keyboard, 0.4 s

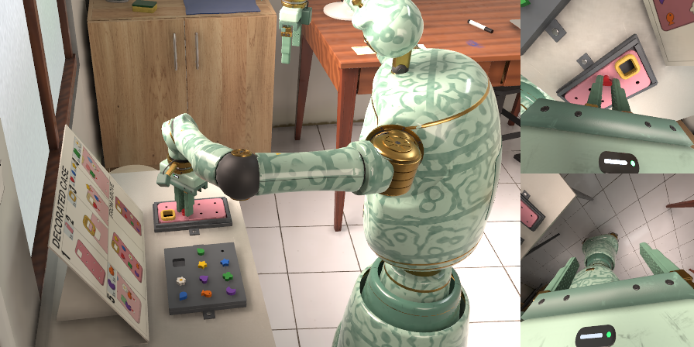R 99 664 1581, 0 100 0, 26 0 97, 110. L -155 944 1260, 0 100 0, -79 0 62, 16. Base. Camera 984, 2 55 83, 100 -3 0

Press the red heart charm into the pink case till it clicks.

L> f13 x16
